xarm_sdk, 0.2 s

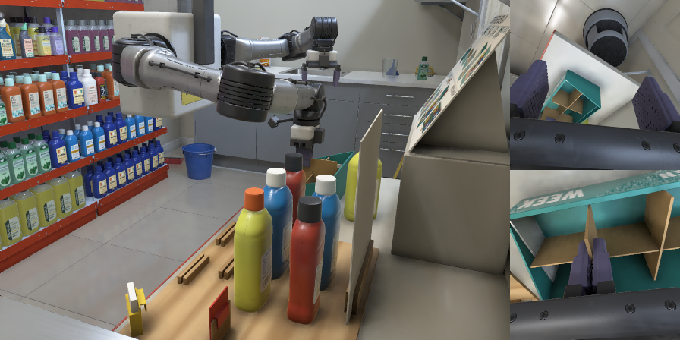R 427 -47 105, 0 0 -100, 3 100 0, 2. L 370 320 268, 0 0 -100, 91 42 0, 94. Camera 716 -1134 461, -35 88 -32, 93 37 2
right.set_servo_cartesian([426.6, -47.4, 105.1, -179.7, -0.1, 178.2])
right.set_gripper_position(19)
left.set_servo_cartesian([369.6, 320.0, 267.9, -180.0, 0.0, 115.1])
left.set_gripper_position(850)

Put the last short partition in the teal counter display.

right.set_servo_cartesian([426.6, -47.4, 99.4, -179.7, 0.0, 178.2])
right.set_gripper_position(1)
